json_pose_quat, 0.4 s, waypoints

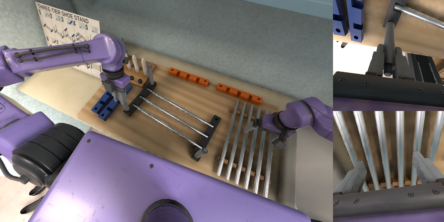R 399 -300 84, 0 0 -100, 0 100 0, 94. L 313 303 161, -25 2 -97, -9 -100 0, 21. Base. Head 20 64. Camera 109 21 635, 41 15 -90, 34 -94 0
{"right": {"position": [0.399, -0.300, 0.084], "rotation": [0.000, 0.001, 1.000, 0.000], "gripper": 0.094}, "left": {"position": [0.313, 0.303, 0.161], "rotation": [0.006, -0.991, 0.043, 0.127], "gripper": 0.021}, "base": [0.000, 0.000, 0.000], "head": [0.349, 1.115]}

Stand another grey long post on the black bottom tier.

{"left": {"position": [0.313, 0.304, 0.155], "rotation": [0.004, -0.990, 0.043, 0.131], "gripper": 0.000}}
